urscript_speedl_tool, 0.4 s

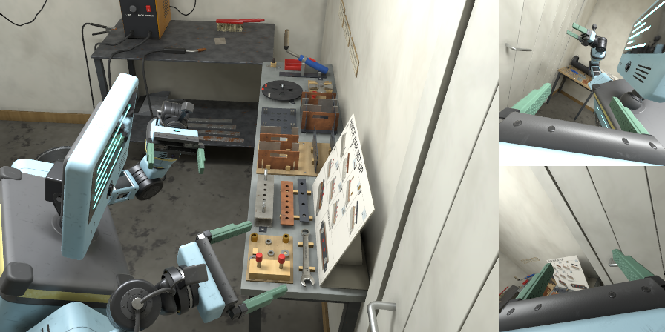R 25 568 489, 87 7 49, 45 29 -85, 110. L -167 678 871, 15 7 -99, -96 -24 -16, 110. Base. Camera 1827, 1 61 79, 100 -1 0

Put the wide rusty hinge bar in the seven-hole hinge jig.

speedl(in_tool([0.000, 0.000, 0.000, 0.00, 0.00, 0.00]), a=5) # right
rq_move(0) # right
speedl(in_tool([0.000, 0.000, 0.000, 0.00, 0.00, 0.00]), a=5) # left
rq_move(0) # left
set_base([0.136, -0.022, -0.259])
